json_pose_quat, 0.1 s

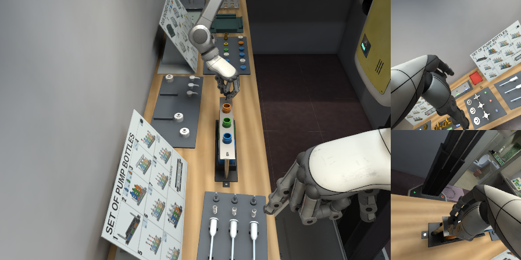R 503 -191 1011, 1 1 -100, -84 54 0, 18, tips 16 33 134, 26 68 136, 6 67 135, -11 46 60. L 415 537 1389, 0 0 -100, -100 0 0, 74, tips 9 10 133, 16 -112 134, 6 -47 80, -11 -44 72. Base. Camera 550 769 1760, 6 -71 -70, -100 -4 -4
{"right": {"position": [0.503, -0.191, 1.011], "rotation": [0.007, -0.479, 0.878, 0.003], "gripper": 0.018, "thumb": [0.016, 0.033, 0.134], "index": [0.026, 0.068, 0.136], "middle": [0.006, 0.067, 0.135], "ring": [-0.011, 0.046, 0.060]}, "left": {"position": [0.415, 0.537, 1.389], "rotation": [0.001, 0.707, -0.707, -0.001], "gripper": 0.074, "thumb": [0.009, 0.010, 0.133], "index": [0.016, -0.112, 0.134], "middle": [0.006, -0.047, 0.080], "ring": [-0.011, -0.044, 0.072]}, "base": [0.000, 0.000, 0.000]}

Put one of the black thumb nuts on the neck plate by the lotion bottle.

{"right": {"position": [0.503, -0.190, 1.010], "rotation": [-0.002, -0.674, 0.738, -0.001], "gripper": 0.003, "thumb": [0.016, 0.043, 0.132], "index": [0.025, 0.063, 0.134], "middle": [0.007, 0.064, 0.134]}, "left": {"position": [0.414, 0.537, 1.389], "index": [0.017, -0.113, 0.135], "middle": [0.006, -0.047, 0.081]}}
